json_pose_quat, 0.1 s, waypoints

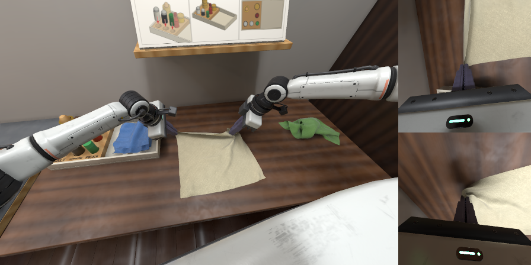R 498 -302 829, 29 23 -93, -83 54 -12, 2. L 577 -56 829, 29 -37 -88, -91 17 -37, 2. Base. Head -19 49. Camera 144 -25 1303, 62 -21 -75, -32 -95 0
{"right": {"position": [0.498, -0.302, 0.829], "rotation": [0.185, -0.478, 0.858, 0.030], "gripper": 0.002}, "left": {"position": [0.577, -0.056, 0.829], "rotation": [0.001, -0.599, 0.763, -0.242], "gripper": 0.002}, "base": [0.000, 0.000, 0.000], "head": [-0.329, 0.850]}

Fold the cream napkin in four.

{"right": {"rotation": [0.186, -0.477, 0.859, 0.029], "gripper": 0.000}, "left": {"position": [0.577, -0.056, 0.828], "rotation": [-0.003, -0.601, 0.763, -0.239], "gripper": 0.000}, "head": [-0.327, 0.850]}
